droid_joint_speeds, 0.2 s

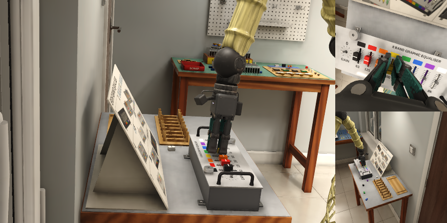R joints 143 15 -15 117 6 -16 27, 650 -425 87, 16 2 -99, -80 -59 -14, 13. Torso joints 603. Camera 1751 53 517, -83 -48 -28, -52 85 7

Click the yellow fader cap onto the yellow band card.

[-0.20, -0.27, -0.07, -0.25, 0.02, -0.57, 0.12, 1.00, 0.000]
